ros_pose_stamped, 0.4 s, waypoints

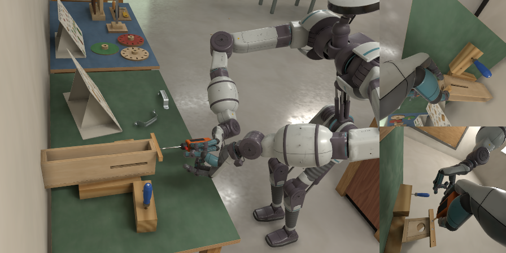R 776 191 962, 100 7 -6, -3 87 48, 36, tips 16 30 152, 30 84 154, 7 88 154. L 834 319 1008, 88 -48 -8, 11 3 99, 23, tips 21 -28 153, 22 -88 155, 9 -54 93. Base. Camera 1193 1219 1888, -29 -75 -60, -96 26 13
right_pose: {position: {x: 0.7763, y: 0.1906, z: 0.9615}, orientation: {x: 0.158, y: 0.711, z: 0.194, w: 0.657}}
right_gripper: {position: 0.0358}
right_thumb: {thumb_x: 0.0159, thumb_y: 0.0300, thumb_z: 0.1520}
right_index: {index_x: 0.0297, index_y: 0.0840, index_z: 0.1545}
right_middle: {middle_x: 0.0065, middle_y: 0.0884, middle_z: 0.1540}
left_pose: {position: {x: 0.8341, y: 0.3187, z: 1.0079}, orientation: {x: 0.618, y: 0.399, z: 0.325, w: 0.594}}
left_gripper: {position: 0.0230}
left_thumb: {thumb_x: 0.0215, thumb_y: -0.0280, thumb_z: 0.1529}
left_index: {index_x: 0.0221, index_y: -0.0884, index_z: 0.1549}
left_middle: {middle_x: 0.0088, middle_y: -0.0544, middle_z: 0.0925}
base: {forward: 0.0000, left: 0.0000, turn_left: 0.000}

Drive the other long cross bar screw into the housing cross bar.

right_pose: {position: {x: 0.7903, y: 0.1864, z: 0.9628}, orientation: {x: 0.165, y: 0.711, z: 0.193, w: 0.656}}
right_gripper: {position: 0.0211}
right_thumb: {thumb_x: 0.0246, thumb_y: 0.0670, thumb_z: 0.1400}
right_index: {index_x: 0.0289, index_y: 0.0586, index_z: 0.1456}
right_middle: {middle_x: 0.0067, middle_y: 0.0735, middle_z: 0.1500}
left_pose: {position: {x: 0.8360, y: 0.3186, z: 1.0062}, orientation: {x: 0.616, y: 0.402, z: 0.326, w: 0.593}}
left_gripper: {position: 0.0231}
left_thumb: {thumb_x: 0.0216, thumb_y: -0.0280, thumb_z: 0.1529}
left_index: {index_x: 0.0225, index_y: -0.0883, index_z: 0.1541}
left_middle: {middle_x: 0.0088, middle_y: -0.0545, middle_z: 0.0927}
base: {forward: 0.0001, left: 0.0003, turn_left: 0.000}
